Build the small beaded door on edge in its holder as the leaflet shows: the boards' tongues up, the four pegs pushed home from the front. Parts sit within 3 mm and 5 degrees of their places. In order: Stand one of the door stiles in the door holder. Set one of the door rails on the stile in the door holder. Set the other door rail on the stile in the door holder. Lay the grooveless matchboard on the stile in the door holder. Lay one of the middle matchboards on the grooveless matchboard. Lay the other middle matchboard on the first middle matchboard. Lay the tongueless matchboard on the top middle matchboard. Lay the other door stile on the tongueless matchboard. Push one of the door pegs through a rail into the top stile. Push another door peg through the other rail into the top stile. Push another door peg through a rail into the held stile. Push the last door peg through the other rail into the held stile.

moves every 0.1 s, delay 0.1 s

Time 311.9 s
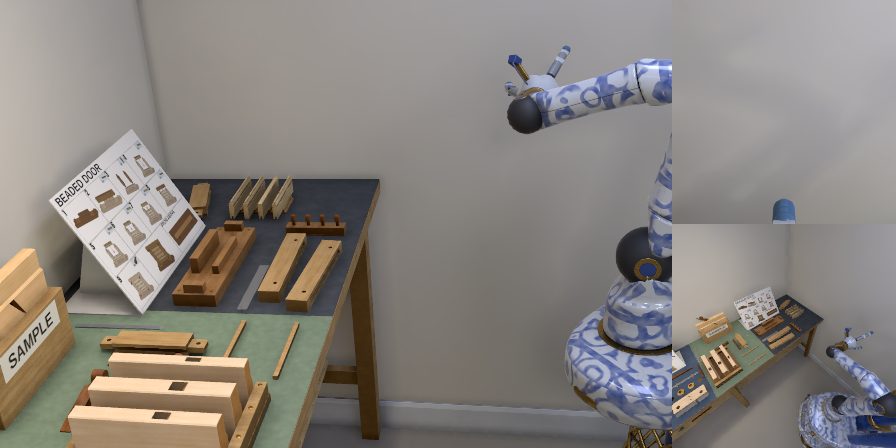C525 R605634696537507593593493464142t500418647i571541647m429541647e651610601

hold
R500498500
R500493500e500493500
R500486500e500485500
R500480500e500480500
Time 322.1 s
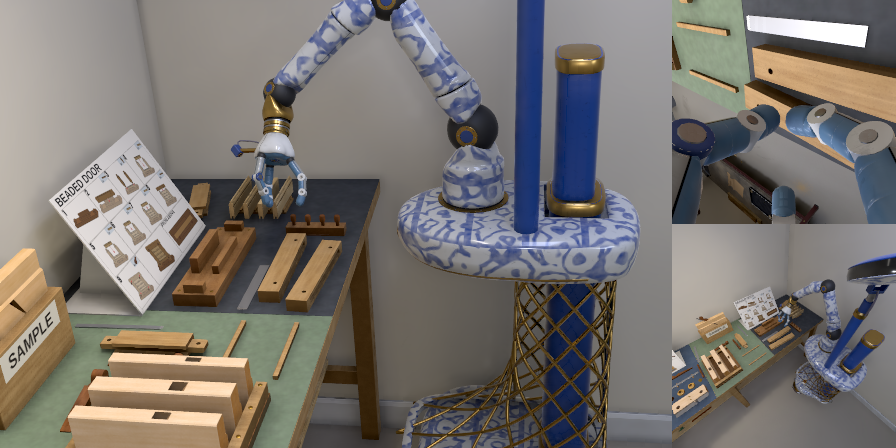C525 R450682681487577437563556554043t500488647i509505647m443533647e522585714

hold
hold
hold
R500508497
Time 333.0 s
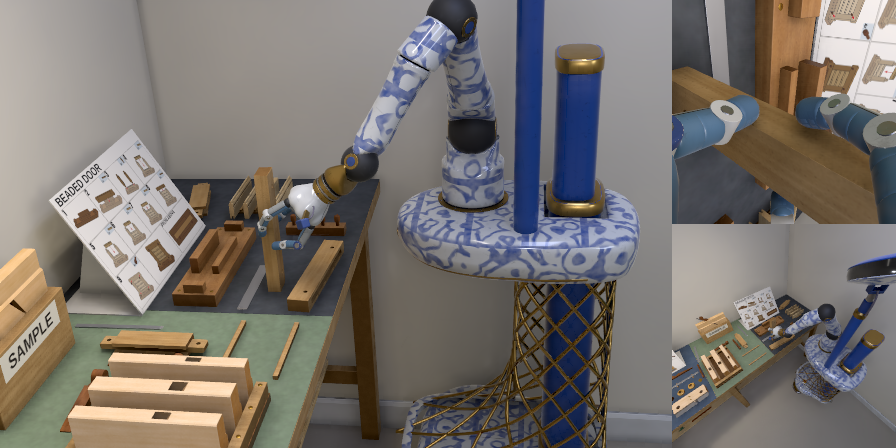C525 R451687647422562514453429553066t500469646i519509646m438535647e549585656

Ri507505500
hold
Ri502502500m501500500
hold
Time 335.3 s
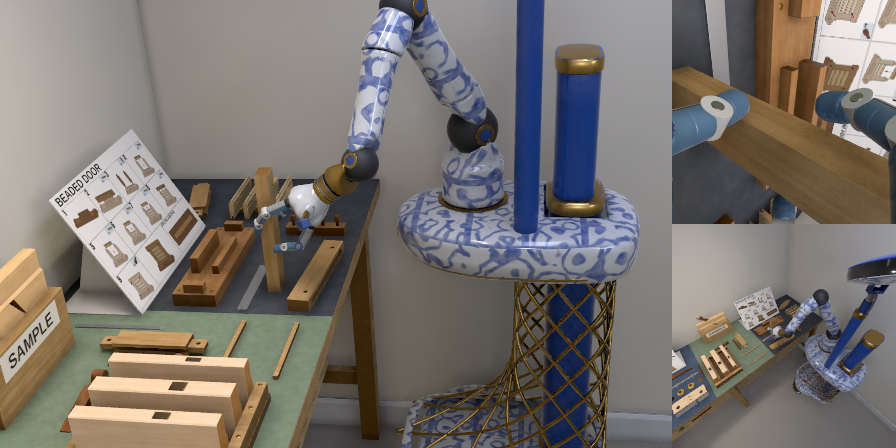C525 R451687647422561514454429553076t500467647i526515647m436537647e524584682

R500500499499500500500e477509523
Re475511524
R500500500t500498499i503502500m499501499e473514525
R502497500t500496499i505503500m504498499e481511520
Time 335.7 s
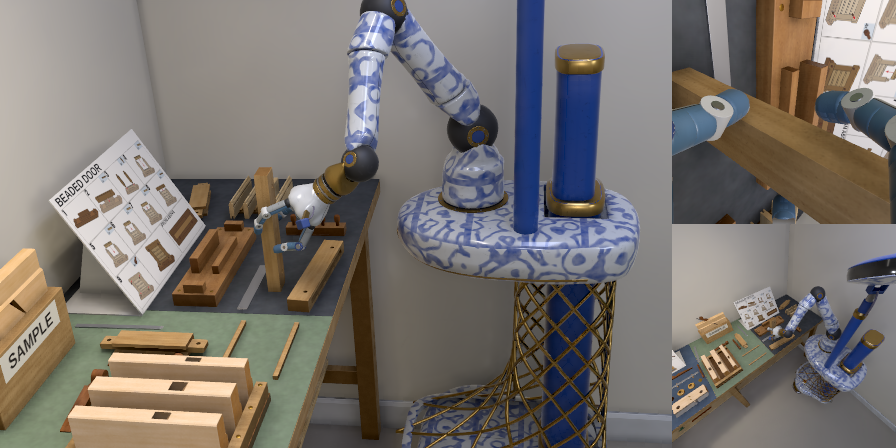C525 R452687647422562514454429554076t500467647i526515647m436537647e514589692

R506494499t500497500i505503500m509495500e496502510
R513490498499499500500m510494500
R519486497499498499500m510494500
R521486499497493494500m510494500
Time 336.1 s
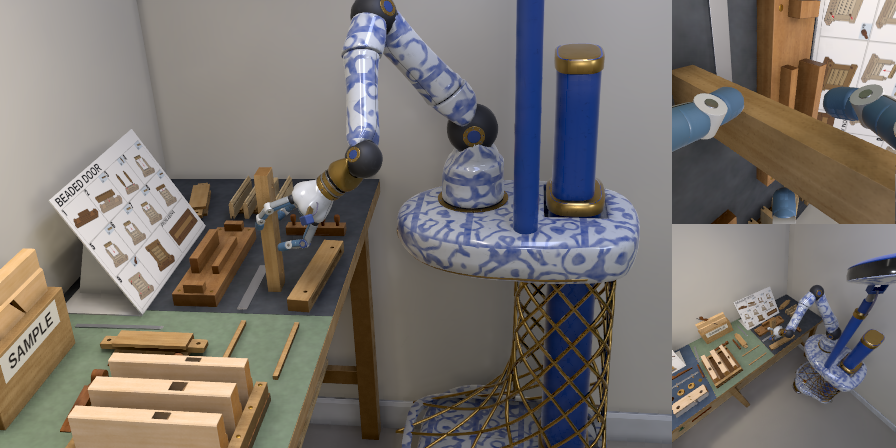C525 R456683646423562513453430554075t500464647i531518647m445532647e517587695

R521489502494487489500m510494500
R520493508492480486500m510494500
R516498513491473485500m510494500
R510502518491470488500m510494500e548486518
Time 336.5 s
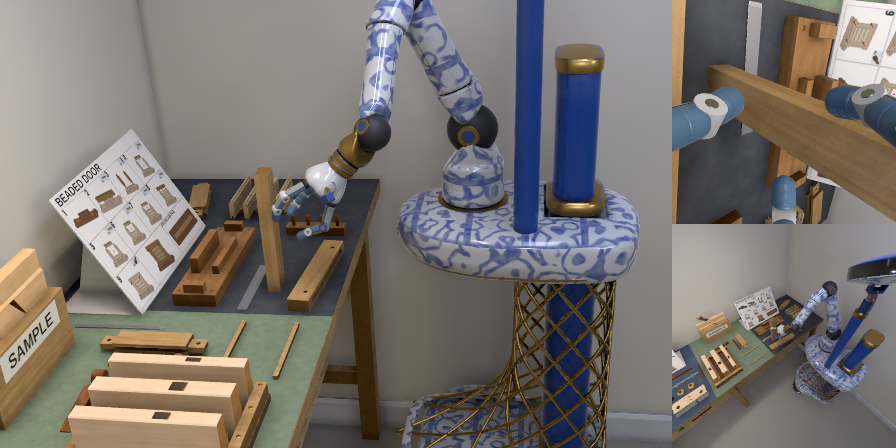C525 R465680647433573489431444546066t500464647i532518647m457525647e540576704

R504504524492470492500m510494500e515500537
R499505529491469496500t500503499i496497499m502499499
R494504532488468502500t500499500i500499500m502499500
R490504533485468508500t500500499i499500500m502499500
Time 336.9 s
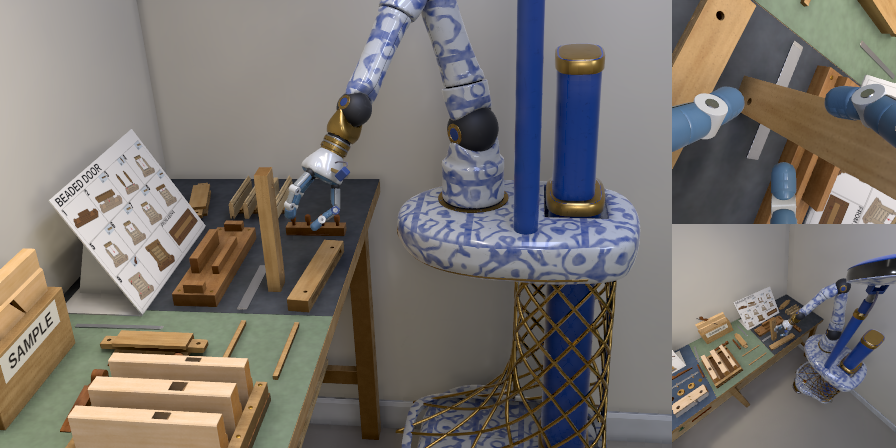C525 R467682657453575453412454515057t500465646i530517646m465520646e540582730

R487505531481470513500t500498500i502501500m504498500
R485506527478474515500
R485507524476479518500
R485506519475482520500
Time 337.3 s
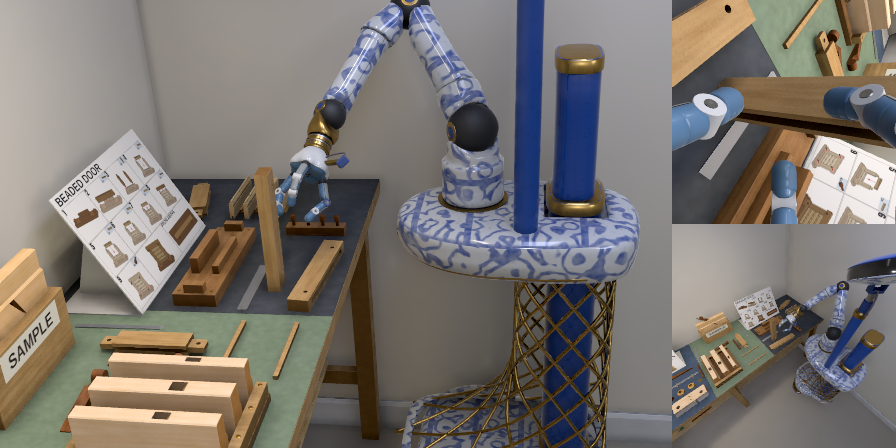C525 R463683667466552422420440494057t500464646i531518646m468519646e536604759

R486506513475485520500
R488506507477488519500
R492504503482492515500
R495502503489496509500
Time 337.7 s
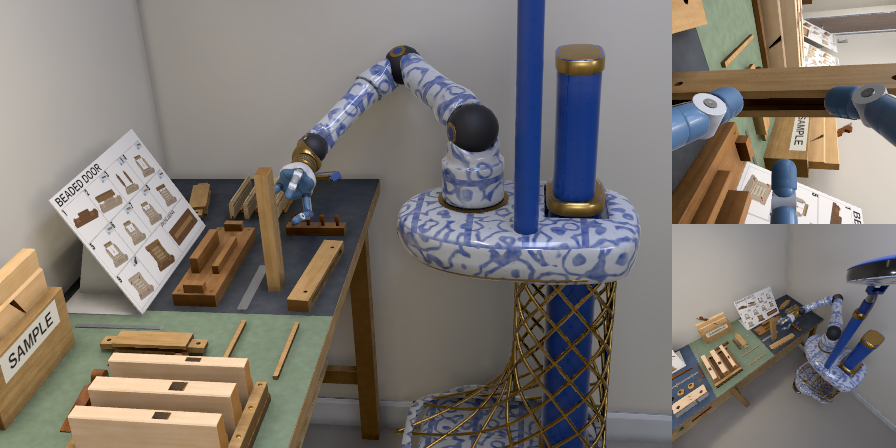C525 R457685672478512403443418502057t500463646i532518646m469518646e532643775

R500500503499500500500
hold
hold
R500499503
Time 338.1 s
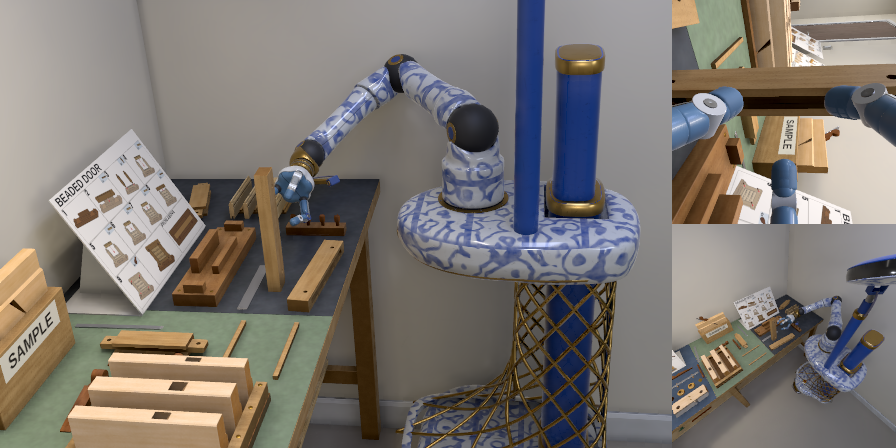C525 R457685672479511403444417503057t500463646i532518646m469518646e531644776

hold
R500499500
R499499497
R498500495
R498500495
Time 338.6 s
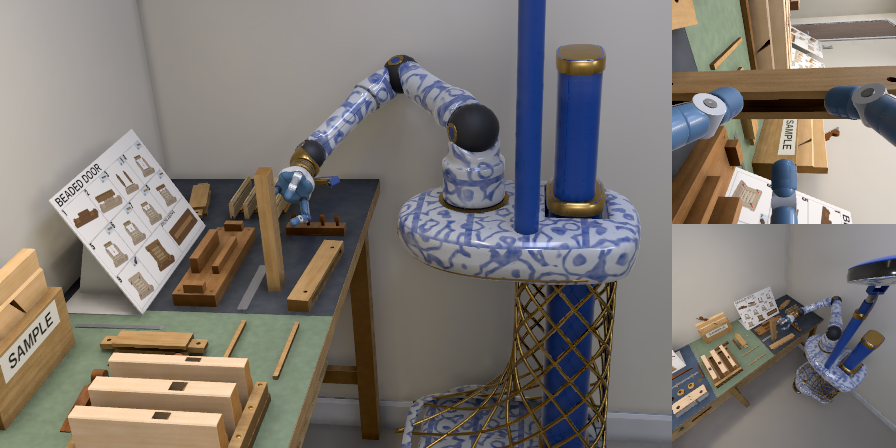C525 R457685671478510403444417504057t500463646i532518646m469518646e530645775

R499500501
R501500503e498489497
Re492471490
Re485461482
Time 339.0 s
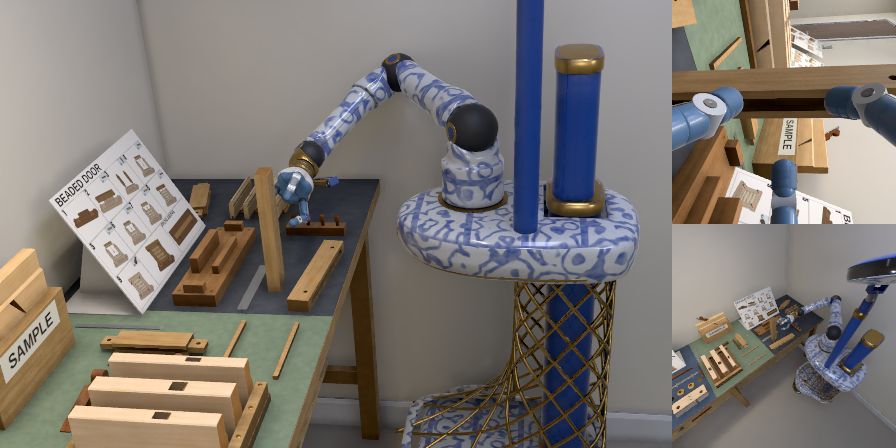C525 R457685671478510403444417504057t500463646i532518646m469518646e529643775

Re484459478
R500501500e482461473
Re480463468
Re479465464
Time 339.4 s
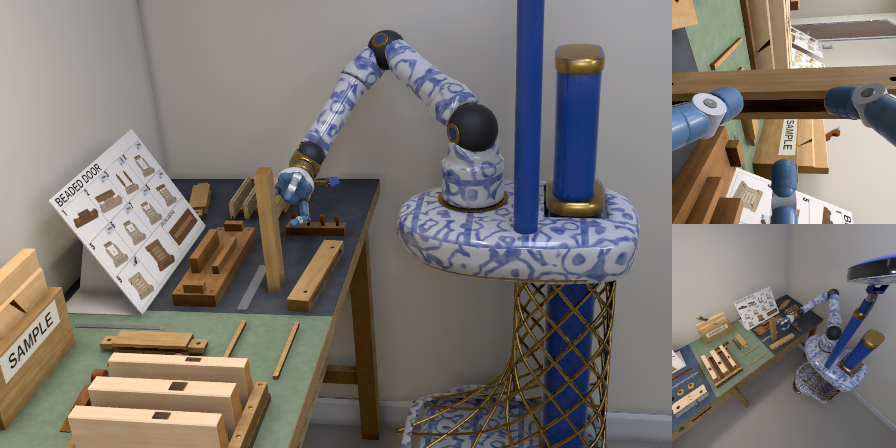C525 R457685671478510403444417504057t500463646i532518646m469518646e520622762

R500500499500500499500e479469461
Re479473458
Re481478458
R499500500e488487471
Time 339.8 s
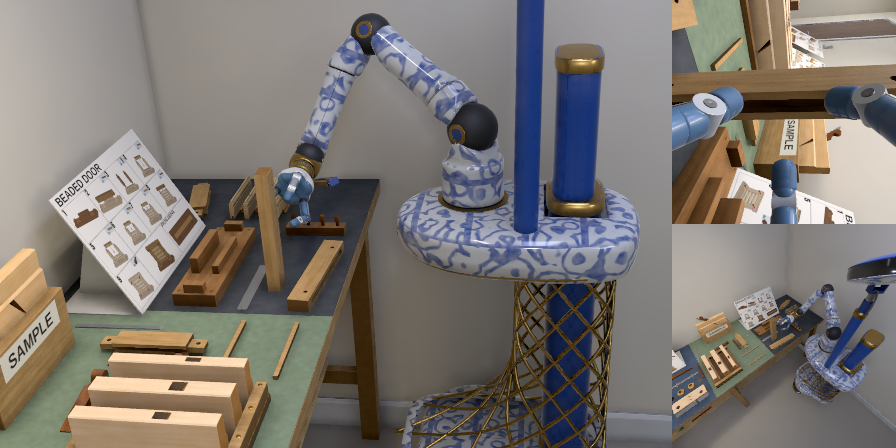C525 R457685671478510403444417504057t500463646i532518646m469518646e511610744

Re495496488
hold
hold
hold
R500500497499499501500
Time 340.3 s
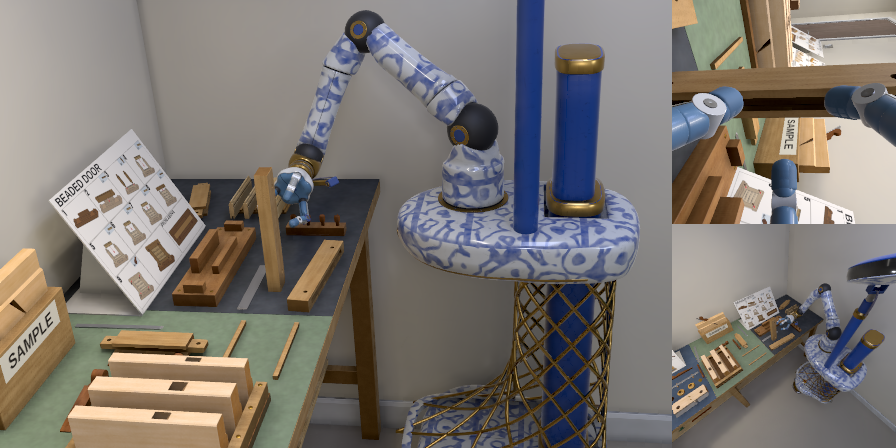C525 R456685671478510403444417504057t500463646i532518646m469518646e509608741

R498500494497498503500
R496501490496497504500
R495501487495497505500
R495500486495498504500
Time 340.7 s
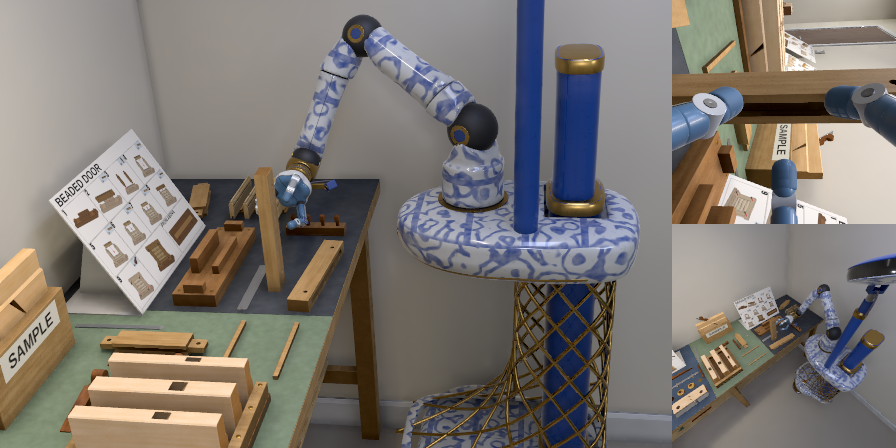C525 R455685668482505402448415505057t500463646i532518646m469518646e506613742

R496500486496498503500
R497500486
R498500487
R499500488
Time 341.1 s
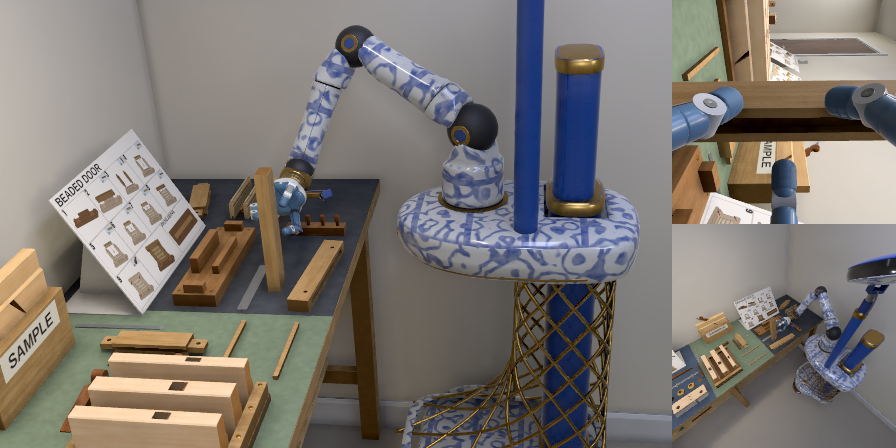C525 R453685661484500401451413508057t500463646i532518646m469518646e503617741

R499500488
R499500491
R500500495
R500499498
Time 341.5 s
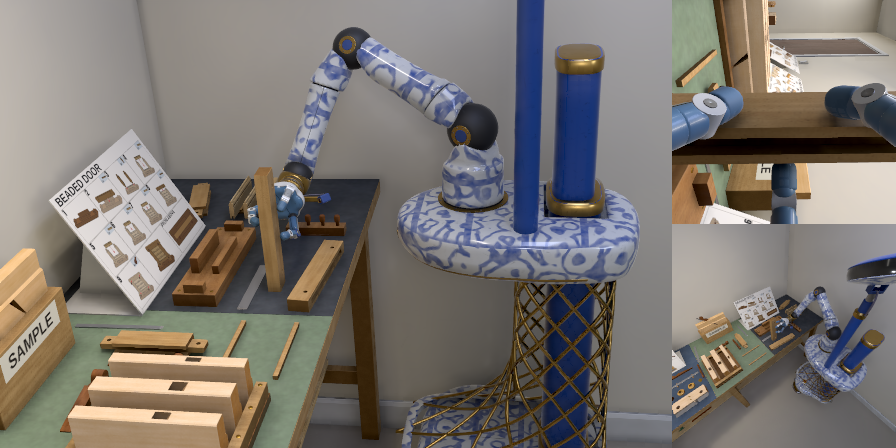C525 R453685657484500401451413508057t500463646i532518646m469518646e501617739

hold
R500500500
hold
Rm508495500
Rm506496502
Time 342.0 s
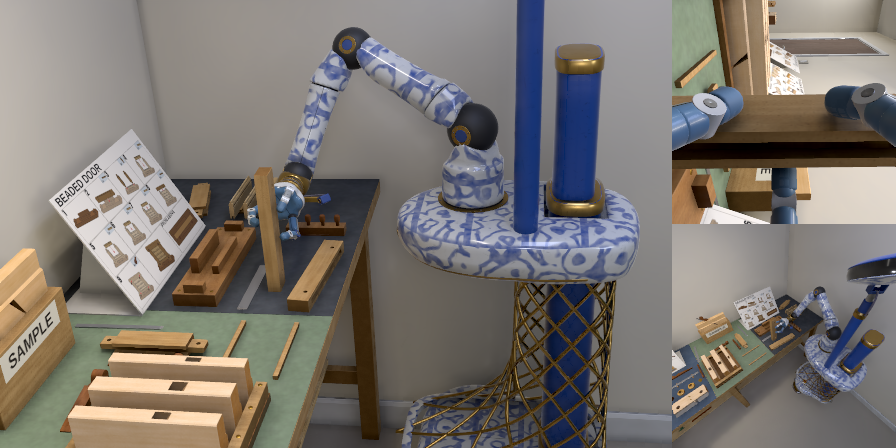C525 R453685657484500401451413508057t500463646i532518646m469518646e501617739

Rm514492495
Rm514492495
Rm513492494
Rm513493493
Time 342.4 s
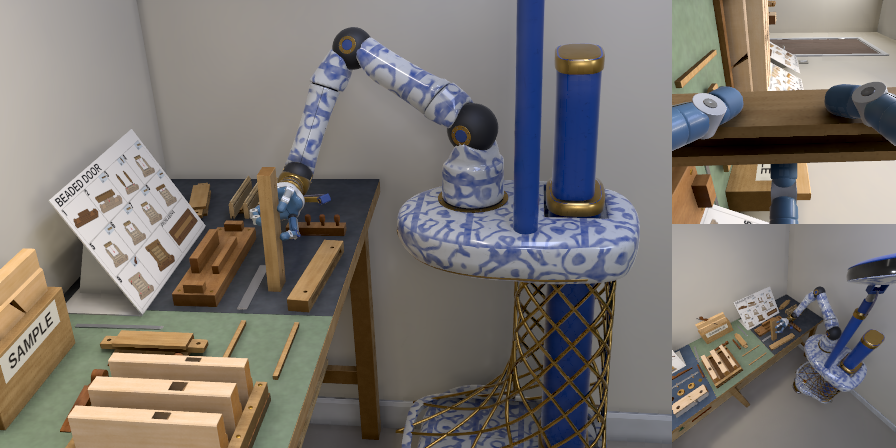C525 R453685657484500401451413508048t500463646i533517646m482511644e501617739

Rm513493493
Ri497502500m513493493
Rm512493493
Rt500502500m512492493
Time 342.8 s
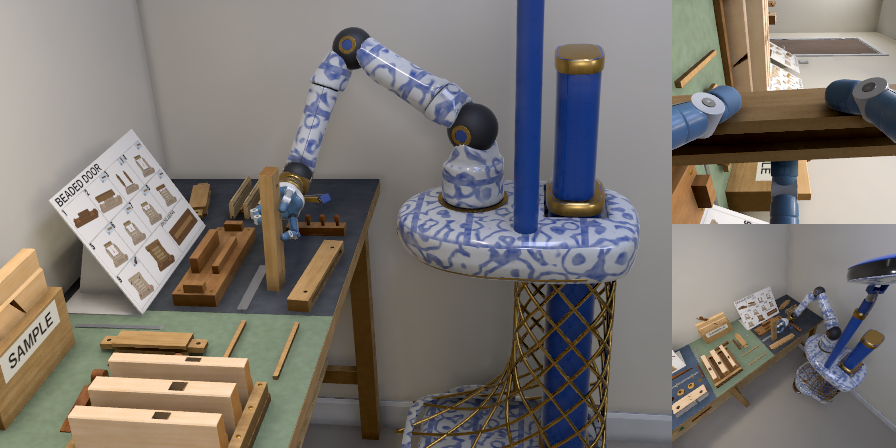C525 R453685657484500401451413508047t500462646i535516646m484510643e501617739

hold
hold
R500496500501500500500
R502490500503500500500
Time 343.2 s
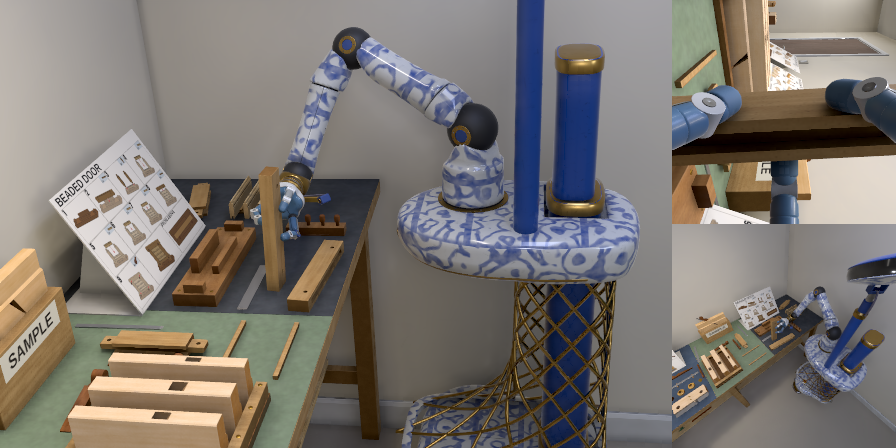C525 R453685657484501401451413507047t500462647i535515647m484509642e502616739

R506480499508499498500
R509472500514498496500
R507468503520498495500
R501471506525498494500
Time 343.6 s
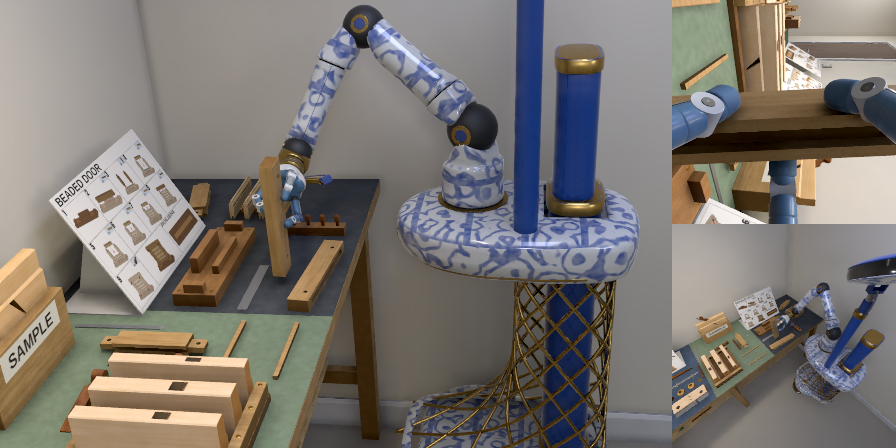C525 R456675657486521403446417489047t500461647i535515647m484508642e513597730

R488483510528497493500
R475496513530497493500
R466508514530499494500
R463514513530499494500
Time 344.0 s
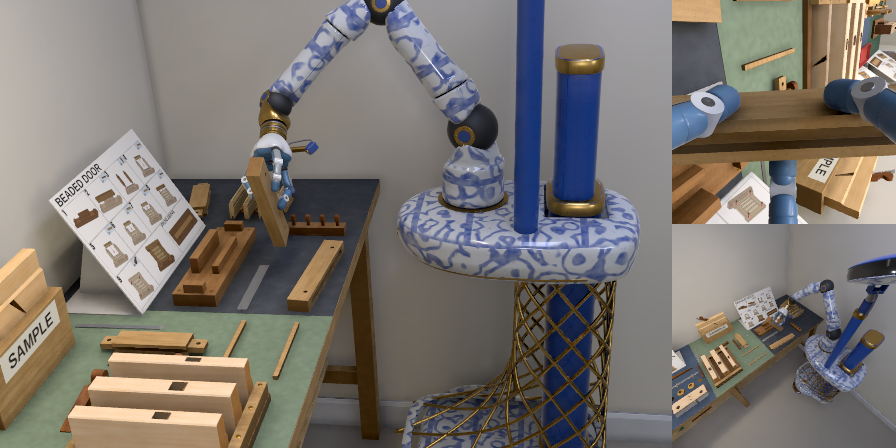C525 R447673663493561421438435455047t500461647i535515647m484508642e518588716

R462519512530499494500
R463521510530500495500
R463522509531500495500
R463523508531500495500
